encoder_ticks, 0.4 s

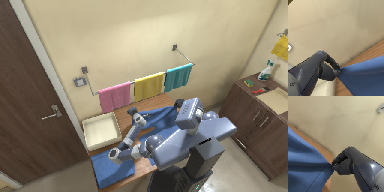R joints 88 54 -105 120 5 -46 52, 506 -260 895, 48 0 -88, 88 0 48, 0, tips 15 41 125, 22 53 127, 3 50 125, -13 47 121, -28 49 110. L joints 56 60 -89 116 7 -67 62, 555 170 955, 49 0 -87, -87 0 -49, 0, tips 16 -36 125, 21 -51 126, 9 -51 126, -12 -47 122, -28 -49 109. Torso joints 530. Base. Camera -352 490 2159, 63 -30 -72, -43 -91 0
3045,2660,853,3411,2104,1525,2644,0,15,41,125,22,53,127,3,50,125,-13,47,121,-28,49,110,2685,2735,1040,3371,2132,1288,2753,0,16,-36,125,21,-51,126,9,-51,126,-12,-47,122,-28,-49,109,530,0,0,2048

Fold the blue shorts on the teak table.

3069,2645,838,3421,2076,1539,2646,0,21,79,104,19,29,115,5,40,119,-12,47,121,-28,50,110,2698,2730,1036,3397,2115,1278,2753,0,21,-76,103,19,-27,114,5,-38,119,-12,-47,122,-28,-49,109,530,0,0,2048
